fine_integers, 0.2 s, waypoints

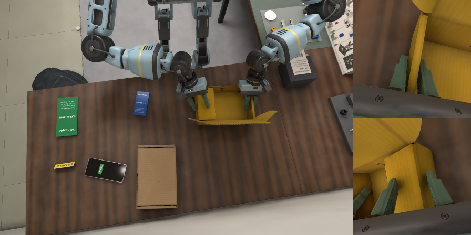R 515 19 80, 52 36 -77, -2 -90 -44, 47. L 523 232 34, 64 -3 -77, -3 -100 1, 17. Base. Camera 810 -111 1008, -26 3 -96, 8 100 1
51524,1926,7961,-26059,1929,-7230,4743,52279,23249,3361,29337,-401,10564,1659,0,0,0

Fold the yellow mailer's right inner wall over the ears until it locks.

51523,2282,7109,-27503,1482,-7891,3843,52329,23311,3163,29386,-256,10667,1659,-23,-28,1
